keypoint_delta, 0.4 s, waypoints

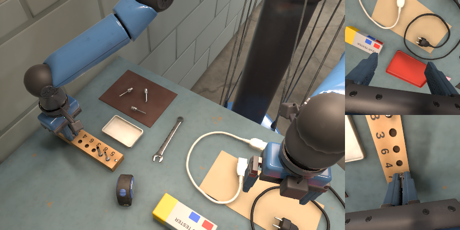R -284 702 432, 0 100 1, -54 0 -84, 9. L 197 516 198, 0 100 0, 97 0 -23, 94. Base. Camera 745, 1 82 58, 100 -1 0

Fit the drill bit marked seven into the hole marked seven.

R500506500495499492505499508 L500500500 B500500500
